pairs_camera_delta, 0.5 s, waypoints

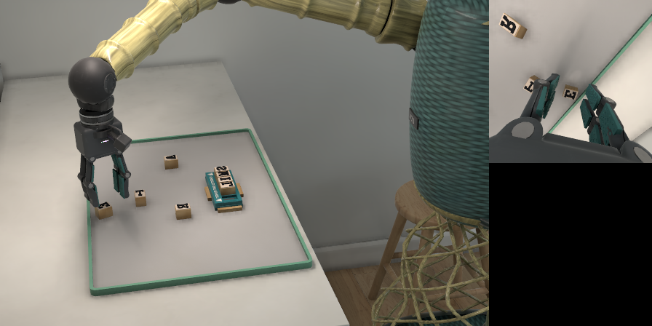R -273 53 1609, 3 89 45, -86 26 -44, 50. Camera 840, -3 -89 -45

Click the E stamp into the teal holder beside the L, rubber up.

position x=-5 y=+32 z=+15 rotation rx=-0.1 ry=-0.3 rz=+0.7
